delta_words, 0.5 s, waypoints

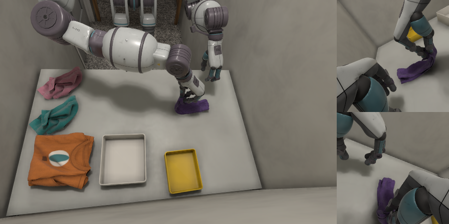R 176 718 419, -18 98 4, 95 18 -26, 0, tips 20 44 154, 31 62 155, 6 62 154. L 285 708 556, 0 100 0, -35 0 94, 42, tips 21 -27 153, 30 -89 155, 6 -89 155. Base. Camera 822, 12 90 42, 99 -13 0

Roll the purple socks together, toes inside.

R left 3 up 2 away 1 cw 1t505530488i498481492m501493496 L open 1t500500500 B500500500
